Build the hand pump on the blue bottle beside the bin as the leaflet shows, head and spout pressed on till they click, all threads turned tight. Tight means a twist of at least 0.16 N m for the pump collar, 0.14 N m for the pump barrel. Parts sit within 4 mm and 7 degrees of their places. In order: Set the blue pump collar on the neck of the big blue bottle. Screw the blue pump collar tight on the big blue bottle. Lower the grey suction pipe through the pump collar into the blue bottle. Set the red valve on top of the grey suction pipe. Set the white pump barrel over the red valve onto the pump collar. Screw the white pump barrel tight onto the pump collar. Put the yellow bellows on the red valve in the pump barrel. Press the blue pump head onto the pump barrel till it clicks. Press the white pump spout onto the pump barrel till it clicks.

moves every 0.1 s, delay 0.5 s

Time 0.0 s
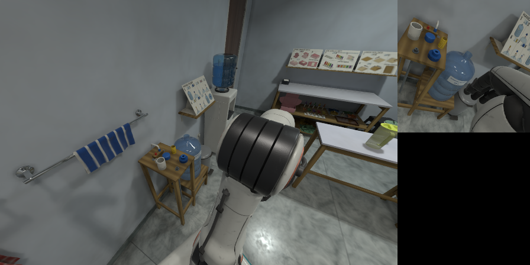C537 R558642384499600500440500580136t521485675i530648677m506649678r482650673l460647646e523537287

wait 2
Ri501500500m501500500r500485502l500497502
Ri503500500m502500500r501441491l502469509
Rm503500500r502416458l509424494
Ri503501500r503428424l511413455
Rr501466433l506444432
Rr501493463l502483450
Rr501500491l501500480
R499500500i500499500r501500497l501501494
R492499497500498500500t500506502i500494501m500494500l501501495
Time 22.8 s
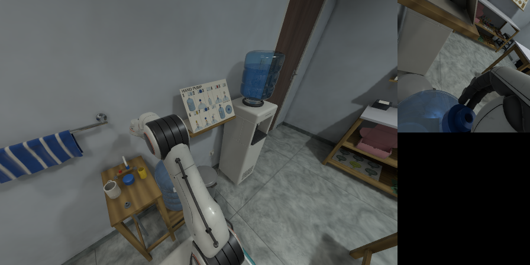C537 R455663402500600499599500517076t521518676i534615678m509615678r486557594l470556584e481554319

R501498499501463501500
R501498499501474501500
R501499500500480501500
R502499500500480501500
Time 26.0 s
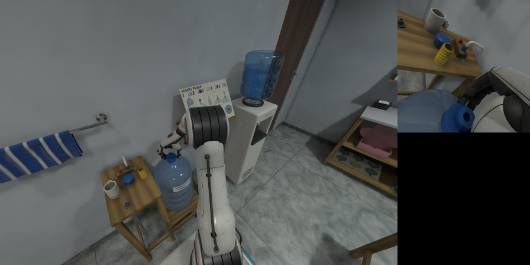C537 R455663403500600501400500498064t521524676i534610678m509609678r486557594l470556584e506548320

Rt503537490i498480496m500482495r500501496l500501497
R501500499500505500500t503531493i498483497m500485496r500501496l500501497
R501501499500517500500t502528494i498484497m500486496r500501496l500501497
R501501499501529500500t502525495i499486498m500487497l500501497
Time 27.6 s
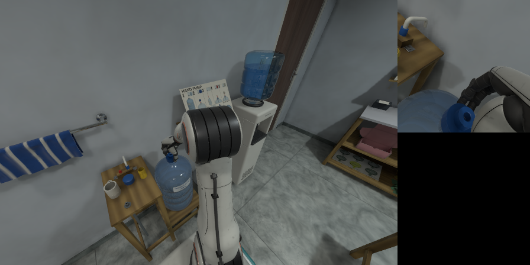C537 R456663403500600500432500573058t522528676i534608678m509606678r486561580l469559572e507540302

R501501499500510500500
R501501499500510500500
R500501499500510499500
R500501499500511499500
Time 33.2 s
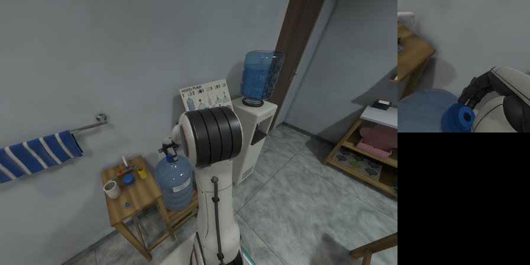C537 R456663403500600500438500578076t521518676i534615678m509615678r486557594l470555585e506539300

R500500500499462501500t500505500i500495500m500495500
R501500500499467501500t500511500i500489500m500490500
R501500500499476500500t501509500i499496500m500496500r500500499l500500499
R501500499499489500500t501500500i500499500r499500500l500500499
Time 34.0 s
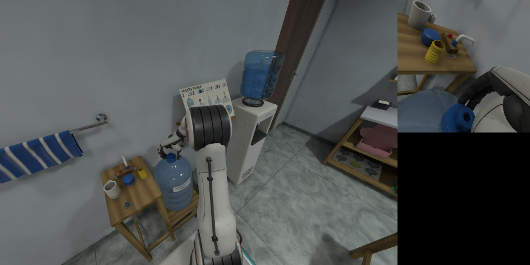C537 R455663403500600501401500510067t521522677i534610678m509610678r486557594l470555585e506546317

R501500499500506499500r500500496
R501500499500519499500t503540489i497477495m499479494r500500496l501501497
R501501499500531500500t503538490i497478496r500501496l501501497
R501501499501538500500t503535491i498480496m500481495r500501496l501501497
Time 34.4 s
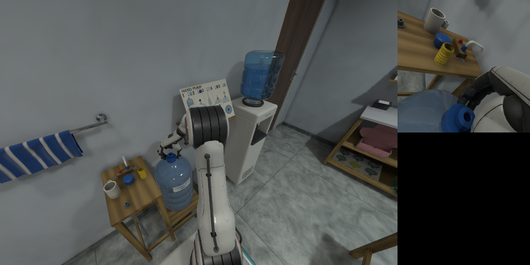C537 R455663403500600500400500500062t522525676i534609678m509607678r486557593l470556584e506548320

R501501498501539499500t502531493i498482497m500484496r500501496l500501497
R501501498501531499500t501528494i498484498m500486497r500501496l500501497
R501501499502521500500t501525495i498486498m500487497r500501496l500501497
R501501499501518499500t501522495i498487498m500488497l500501497
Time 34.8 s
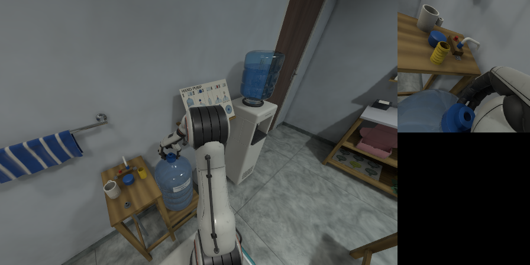C537 R455663403500600499402500519057t522528676i534607678m508606677r486557588l470557579e506545315

R501501499500517499500t501521496i499488498m500490497r499502498
R501501499500517499500t501520496r499502498
R501501499501515499500t501522496m500489497l500500499
R501501499501513499500t501524495i498486497m500488497r500502499
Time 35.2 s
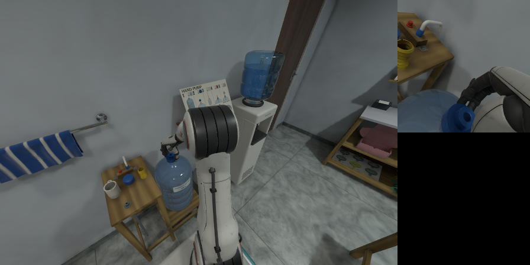C537 R455663403500600499421500562058t522528676i534607678m509606677r486558583l470558576e507541305

R501501499500511499500t501525495i498486498
R501501499500510499500
R501501499500510499500t501526495
R501501499500510499500
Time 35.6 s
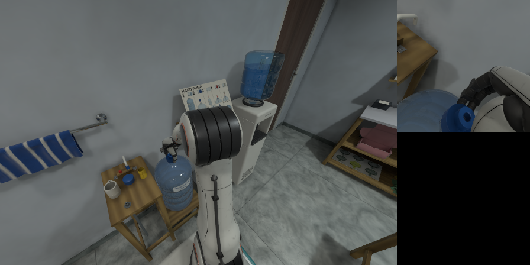C537 R455664403499600499440500580058t522527676i534607678m509606677r486560580l469559573e506539300

R501501499500510499500
R501501499500510500500
R501501499500510500500t502525495
R501501499500510499500
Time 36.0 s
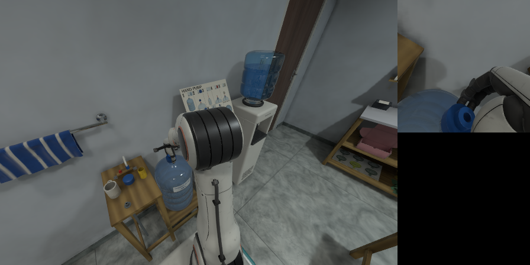C537 R455664403500600500456500590058t522527676i534607678m509606677r486561579l469559572e506539298

R501501499500513499500
R501501499500517499500
R501501499500519499500t502524496i498487498
R501501499500519499500
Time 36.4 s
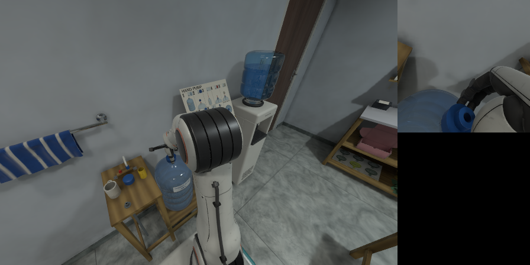C537 R455664403499600500472500596058t521527676i534607678m509606677r486561579l469559572e505539297

R501500499500519499500
R501501499500527499500
R501501499500538499500
R500501499500546499500
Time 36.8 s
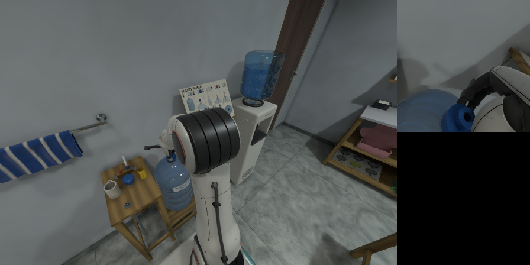C537 R455664403499600500490500600058t521527676i534607678m509606677r486561579l469559572e503539297

R500501499500548499500
R500501499499543499500t502524496i498488498m500490498
R500501500499536499500
R500501500499528499500
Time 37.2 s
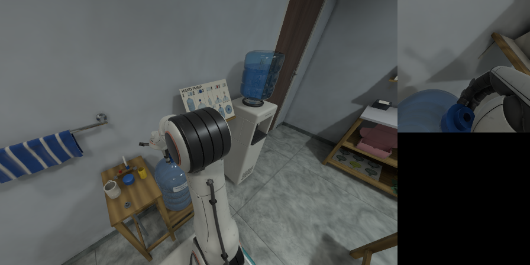C537 R455664403499600500523500597058t522527677i534607678m509605677r486561579l469559572e499540299

R500501499499520499500t503523496
R501501499499516499500
R501501500500515500500t503522496i498489498
R501501500500516500500m500491498
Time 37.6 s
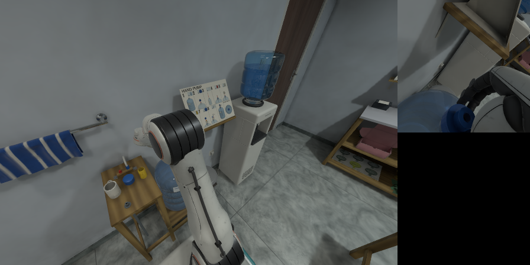C537 R455664402499600501580500560058t521526677i534606678m509605677r486561579l469559572e488546309

R501501499499516500500
R501501499499515500500
R501501499500515500500
R501501499500516500500
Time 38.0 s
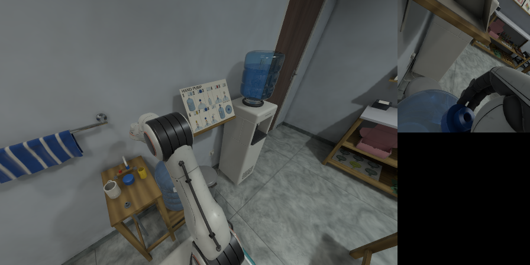C537 R455664402500600500595500530058t521526677i534606678m509605678r486561579l469559572e482552316

R501501499499516500500
R501501499499516500500t506521496
R501501499499516500500
R501500499499514500500
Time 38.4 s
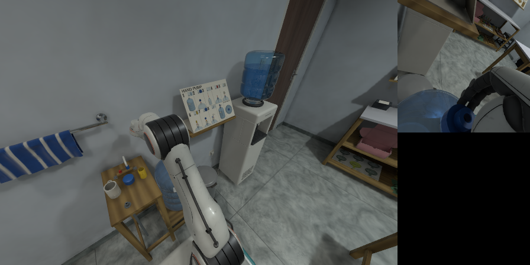C537 R455664402500600500600500507058t520526677i534606678m509605678r486561579l469559572e480556321

R501499499500500500500t508522496m499490497
Rt511522496
hold
hold
